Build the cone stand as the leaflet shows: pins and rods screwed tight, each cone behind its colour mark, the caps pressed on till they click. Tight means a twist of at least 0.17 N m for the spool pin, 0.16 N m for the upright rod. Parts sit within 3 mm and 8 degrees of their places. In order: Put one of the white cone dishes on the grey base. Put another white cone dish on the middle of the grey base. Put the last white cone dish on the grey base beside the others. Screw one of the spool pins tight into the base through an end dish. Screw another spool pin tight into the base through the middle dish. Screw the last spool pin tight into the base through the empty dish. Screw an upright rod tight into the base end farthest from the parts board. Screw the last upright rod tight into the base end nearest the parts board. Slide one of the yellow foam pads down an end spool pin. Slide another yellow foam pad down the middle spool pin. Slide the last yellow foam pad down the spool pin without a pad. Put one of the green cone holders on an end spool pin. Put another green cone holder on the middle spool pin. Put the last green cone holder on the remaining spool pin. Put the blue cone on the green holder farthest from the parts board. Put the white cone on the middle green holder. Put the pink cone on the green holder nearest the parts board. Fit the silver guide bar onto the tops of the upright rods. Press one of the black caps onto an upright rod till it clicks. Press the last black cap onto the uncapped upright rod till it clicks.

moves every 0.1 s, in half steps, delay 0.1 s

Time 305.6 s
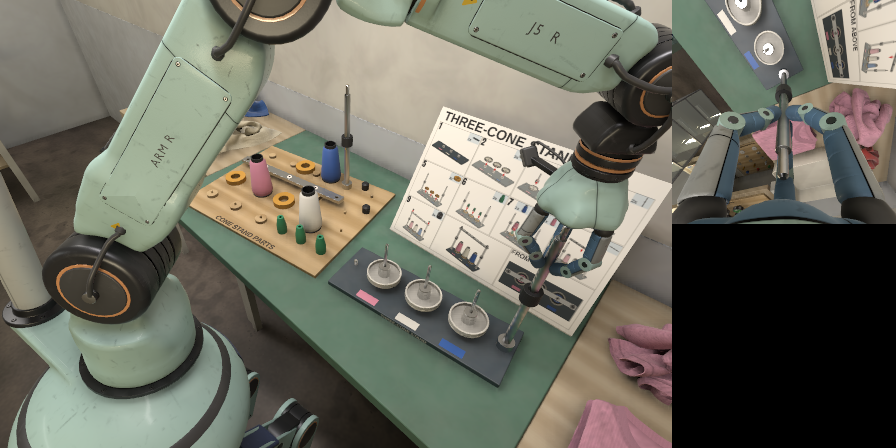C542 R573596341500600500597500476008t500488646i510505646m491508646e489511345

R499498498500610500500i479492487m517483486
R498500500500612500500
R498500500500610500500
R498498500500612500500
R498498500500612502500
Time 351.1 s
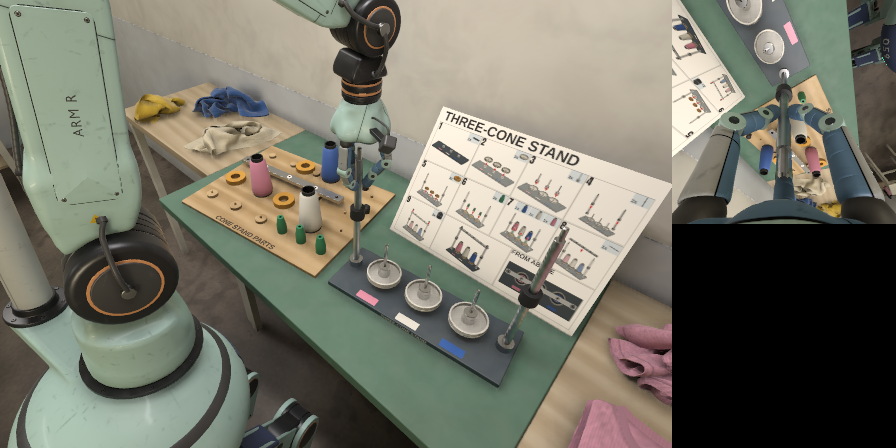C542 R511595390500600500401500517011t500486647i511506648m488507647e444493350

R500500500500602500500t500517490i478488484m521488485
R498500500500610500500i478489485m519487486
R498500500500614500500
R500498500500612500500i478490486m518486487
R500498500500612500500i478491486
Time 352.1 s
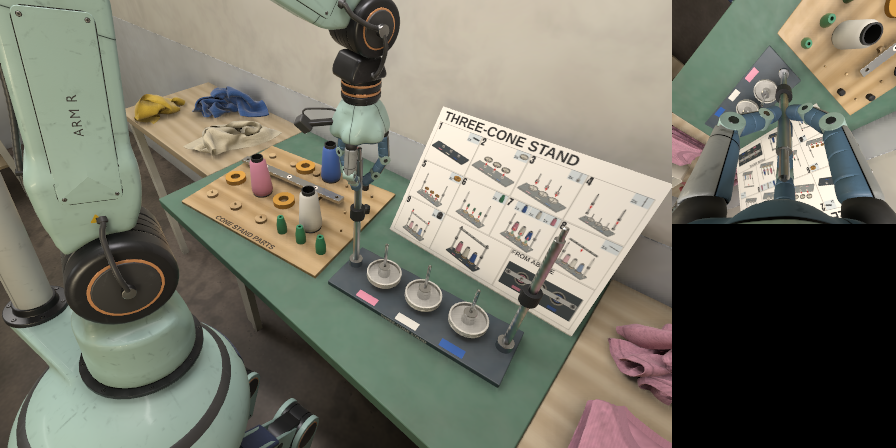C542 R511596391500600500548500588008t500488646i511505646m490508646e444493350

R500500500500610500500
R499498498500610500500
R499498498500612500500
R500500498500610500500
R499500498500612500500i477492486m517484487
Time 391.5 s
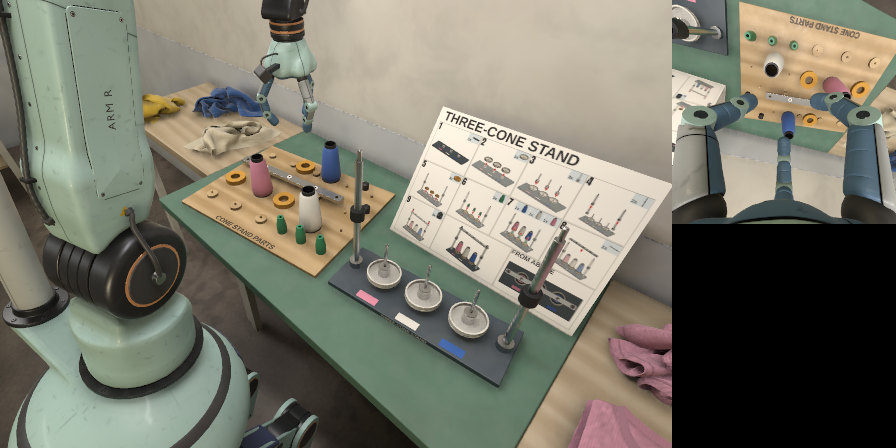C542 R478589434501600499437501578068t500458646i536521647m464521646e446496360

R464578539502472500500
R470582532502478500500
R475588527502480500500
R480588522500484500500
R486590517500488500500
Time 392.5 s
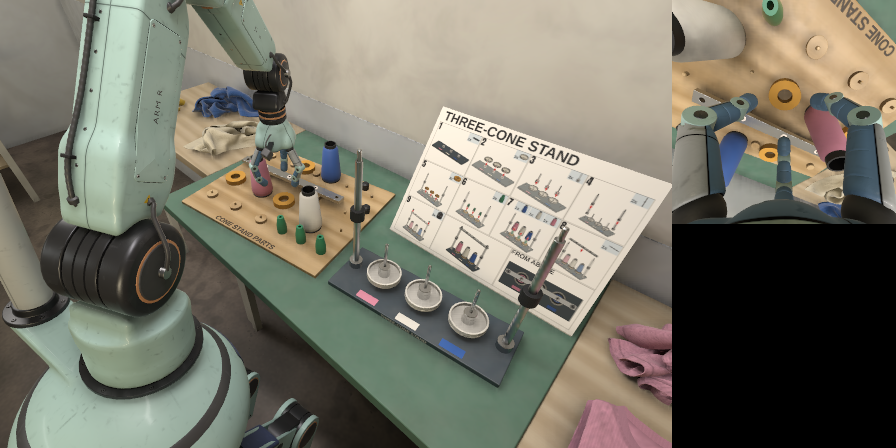C542 R466635446500600500417500555068t500458646i536521647m464521646e452510387

R500532498
R500512500
R500504500
hold
R500502500
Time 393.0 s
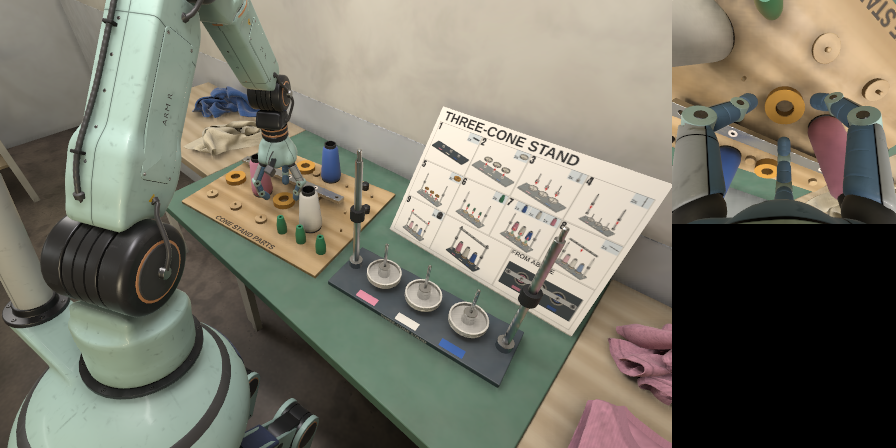C542 R466641446500600500417500555068t500458646i536521647m464521646e453512390

hold
hold
hold
R498512501
R497526503
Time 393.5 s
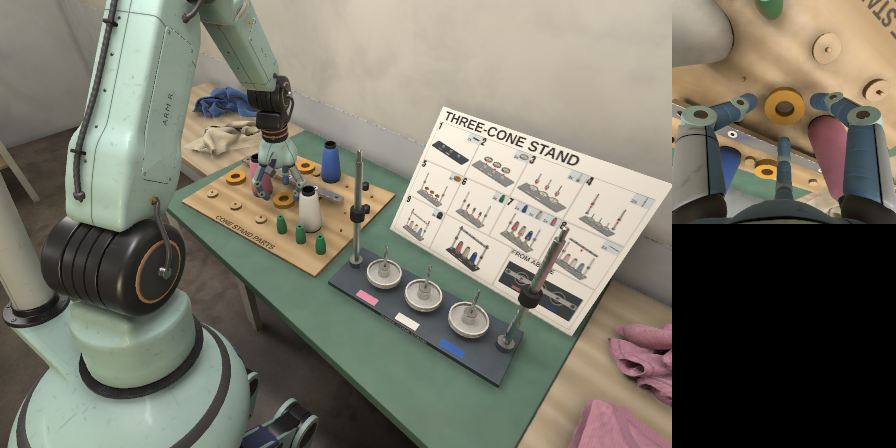C542 R466642446500600500417500555068t500458646i536521647m464521646e453513391

R498530501
R500526500
R500514500
hold
hold
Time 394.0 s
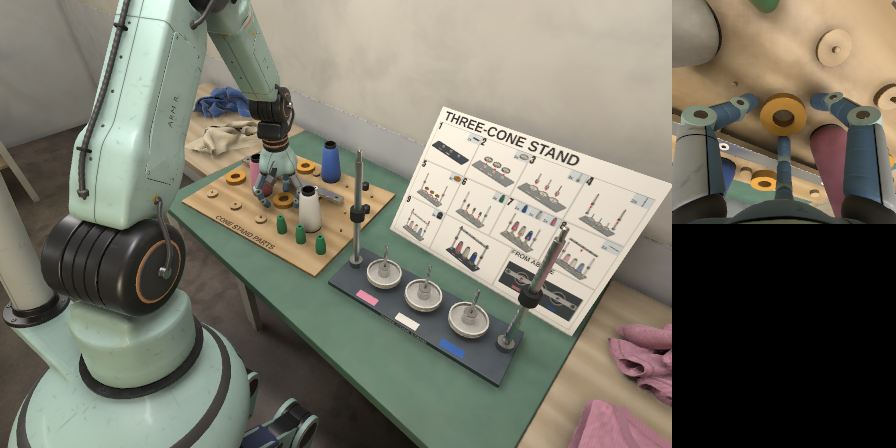C542 R466647446500600500417500555068t500458646i536521647m464521646e454515394

Rt500505500i495498500m504498500
hold
Rt500505500i496498500m504498500
Rt500505500i496497500m504498500
Rt500505500i496497500m504498500
Rt500505500i496497500m504498500
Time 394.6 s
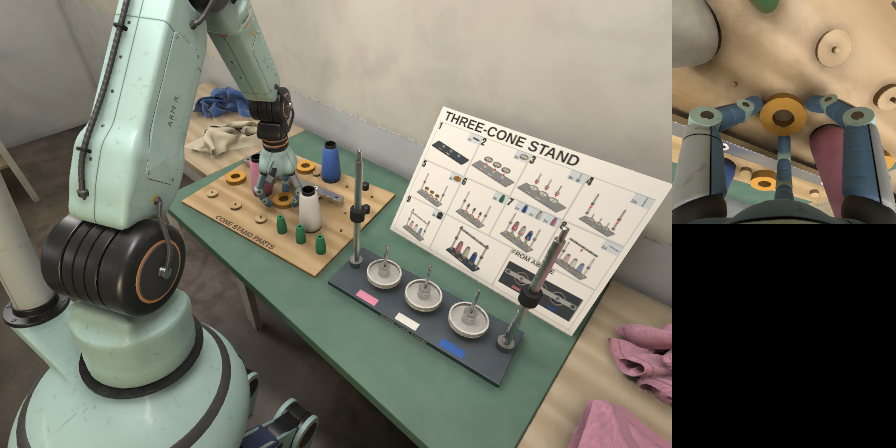C542 R466647446500600500417500555055t500465647i531518647m469518646e454515394

Rt500505500i495497500m504498500
Rt500502499i496498499m503498499
Rt500506498i491495497m508495498
R500502500t500510496i486492494m513492495
Rt500511496m514492495
hold
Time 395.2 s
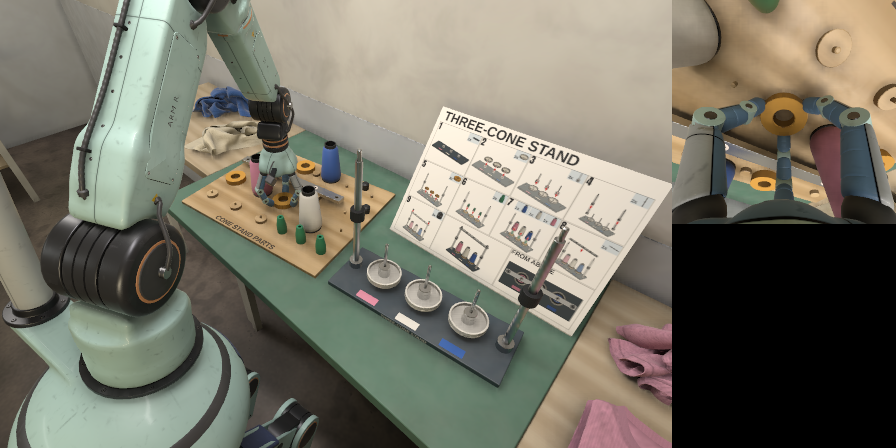C542 R466647446500600500417500555049t500468646i528516646m471517646e454515394

Rt500510497
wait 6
R498478500
R499452496
R501422488500502500500
R505406479500504500500
R512406460500506500500
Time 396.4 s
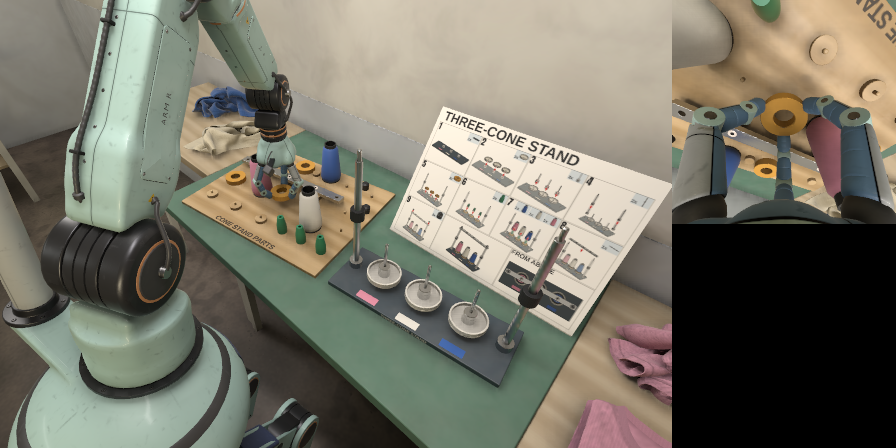C542 R466638445501600500417500556049t500468646i528516646m471517646e452510388

R516416442500510500500
R520432425498514500500
R524452411498516501500
R528470404498516501500
R529484398498516500500
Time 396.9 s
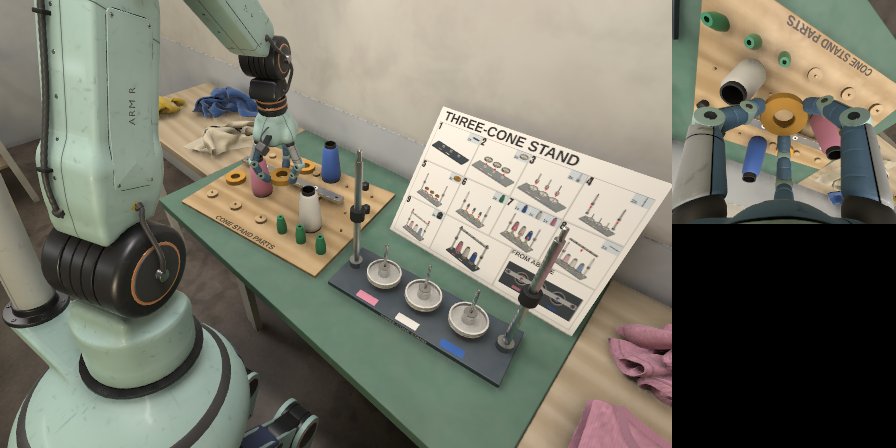C542 R471617428500600501423500564049t500468646i528516646m471517646e448498365

R527498397498518500500
R527506396498518500500
R530508394498518500500
R531508396498518500500
R535510397498518500500
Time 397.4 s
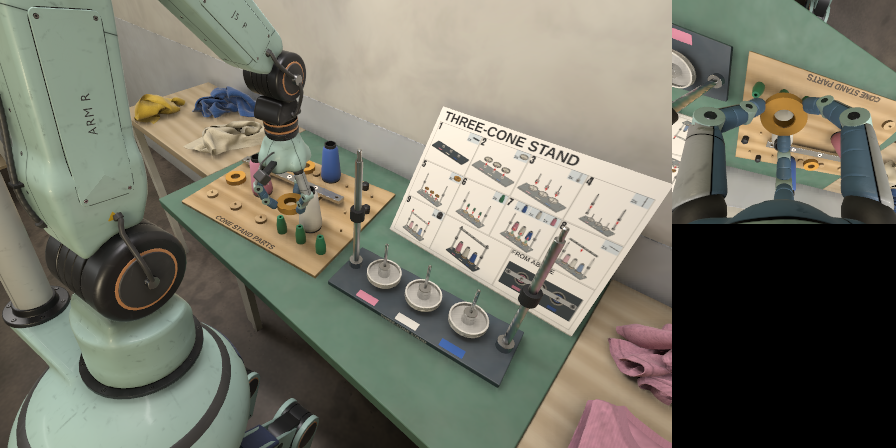C542 R479616397500600501436499577049t500468646i528516646m471517646e439492346

R541510399498518500500
R555506410498518500500
R569504418496520499500
R584504432497520497500
R595502447499520498500
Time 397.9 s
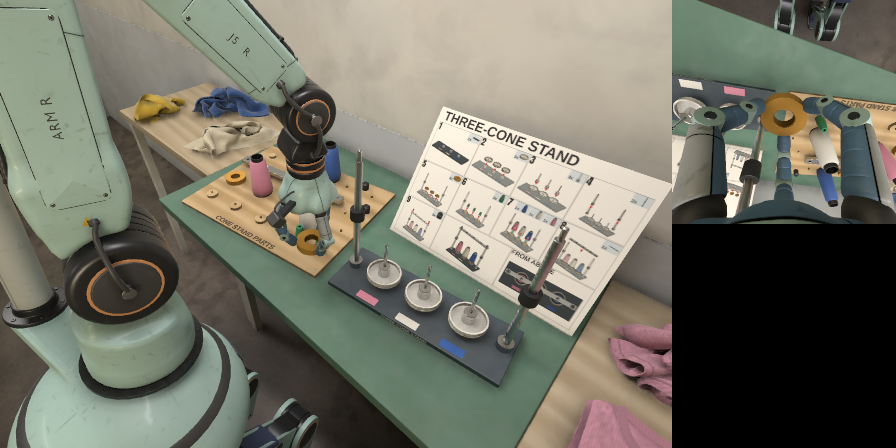C542 R493618373499600501450499587049t500468646i528516646m471517646e439492348

R601502457498520500500
R605500466496518499500m514493495
R606500470497516497500
R608500471499518498500
R606498470499518498500
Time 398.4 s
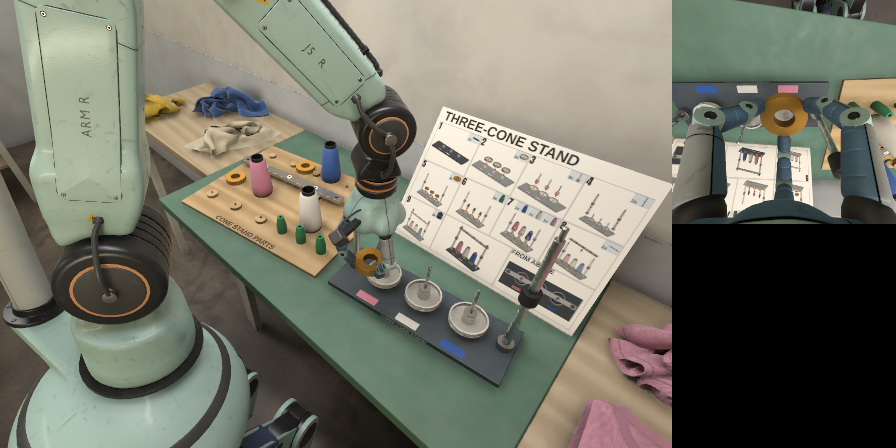C542 R518618363500600500464500593049t500468646i528516646m471517646e454496352

R608498471499518498500
R608500471500518498500
R604502472500518498500
R599506473499516498500
R591516475499514498500
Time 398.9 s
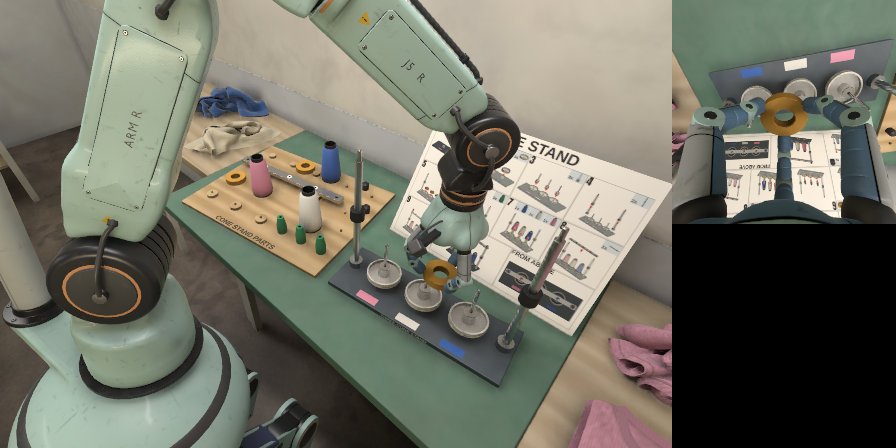C542 R549617354500600500482500598049t500468646i528516646m471517646e479506352

R558544483500510498500
R524572494
R506574499
R500558500
R498532500
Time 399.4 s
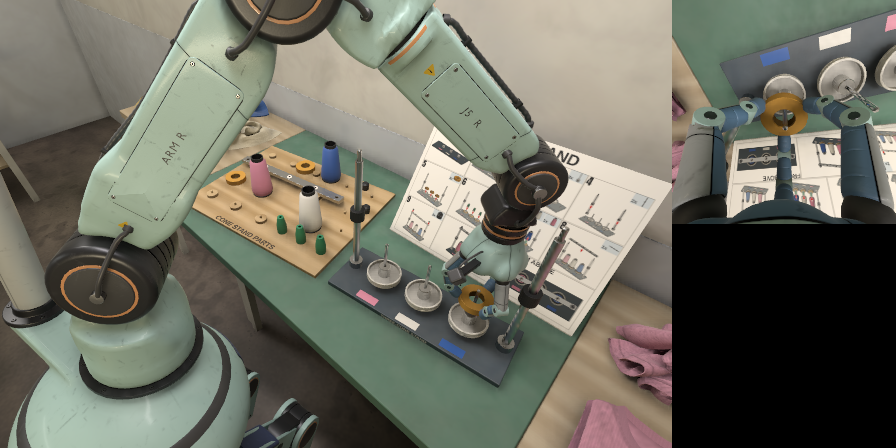C542 R559630351500600500488500599049t500468646i528516646m471517646e491513351

hold
hold
hold
R500502502
R500506502498500501500
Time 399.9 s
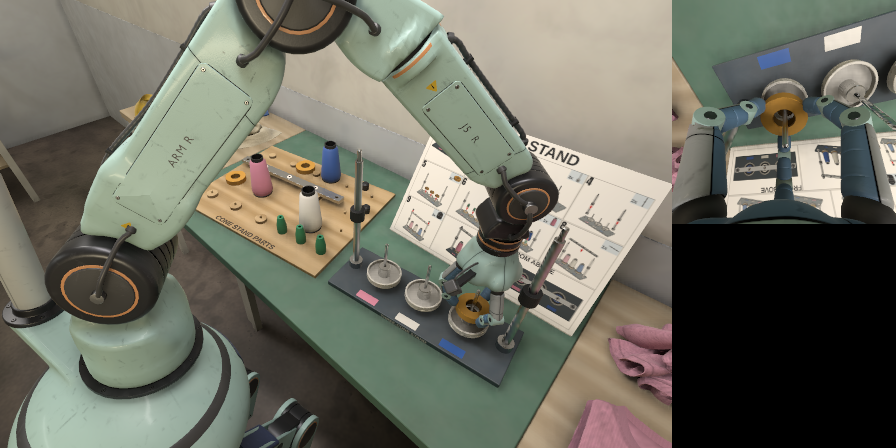C542 R559634351501600500488500599049t500468646i528516646m471517646e492515351

R500510502
R500510502
R500510500
R500510500
R500512500
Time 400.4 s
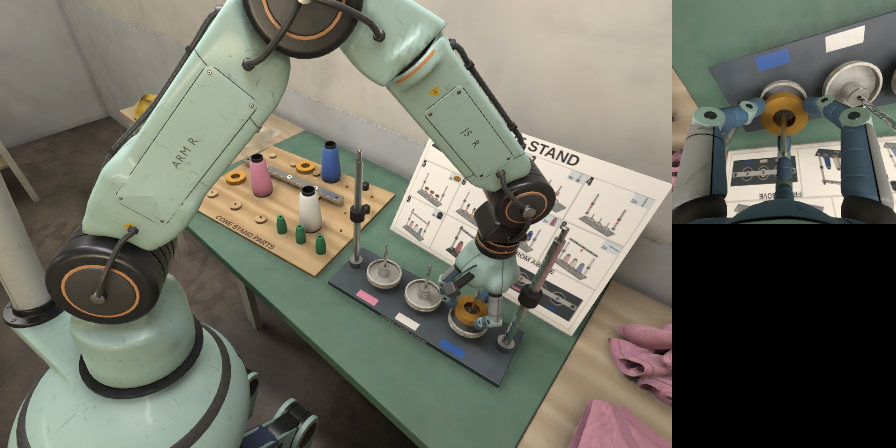C542 R559637351500600499488501599049t500468646i528516646m471517646e493516352

R500512500
R500510500
R500508500i486494495
R500510500
R500510500
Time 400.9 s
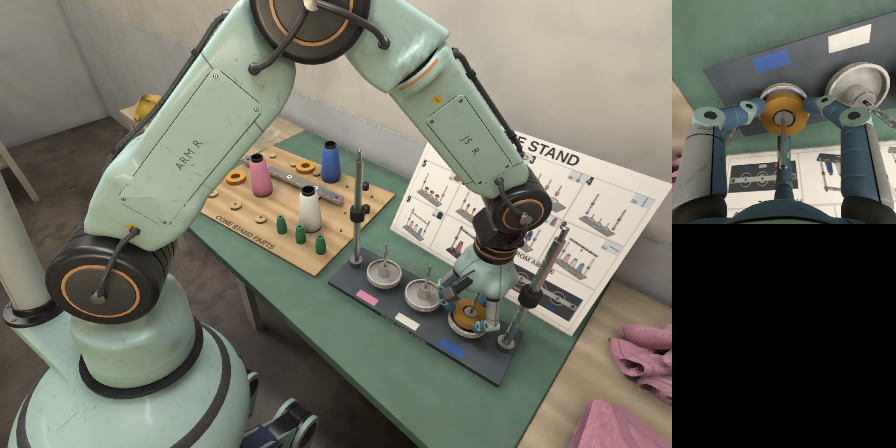C542 R559640351500600499488501599049t500468646i528516646m471517646e495518352

R500510500
R500510500
R500500500
hold
hold
hold
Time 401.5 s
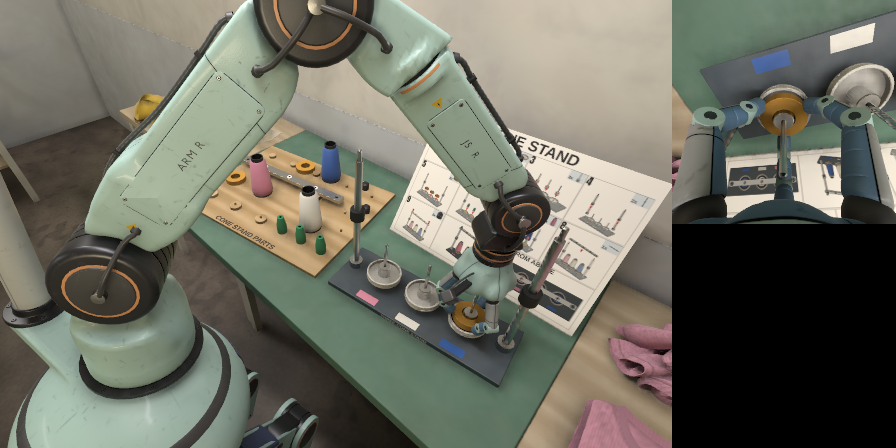C542 R559641351500600499488501599049t500468646i528516646m471517646e496518352

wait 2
Rt500509498i488494497m513494496
Rt500504499i495497499m506497499
Rt500499500i501500500m499500500
R500500500t500497500i502501500m498501500
Rt500496500i503502500m496502500
Rt500492500i506504500m493504500
Ri506504500m493504500
Rm496502500
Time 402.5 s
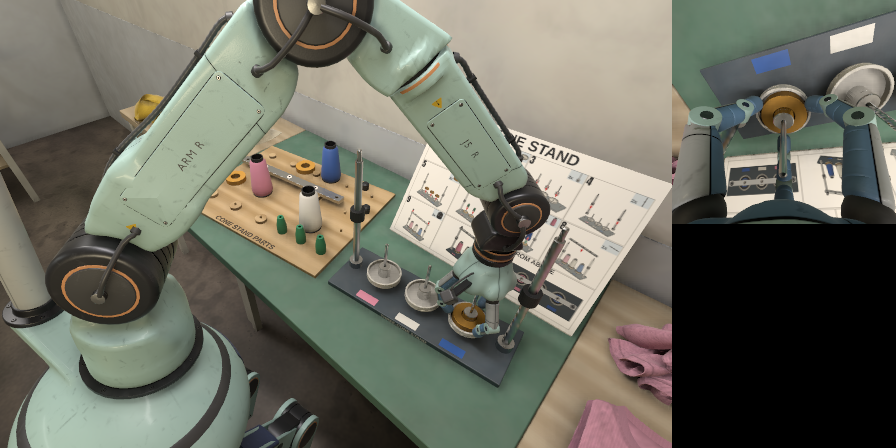C542 R559641351500600499488501599059t500463646i532518646m467519646e495518352

Rm499500500
hold
R502498500
R500482500
R498460500
R484436500500502500500
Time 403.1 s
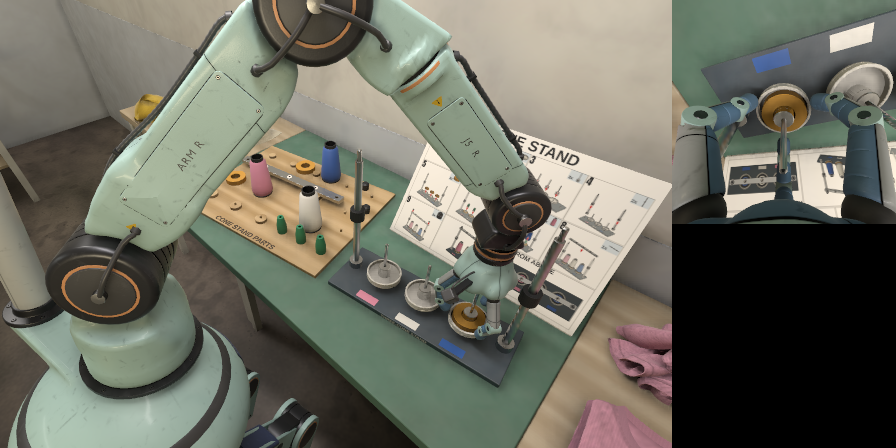C542 R559639352500600499488501599068t500459646i536521646m463521646e495517352

R465420502
R437426503500502500500
R412448505502504500500
R400472506
R394488505500504502500
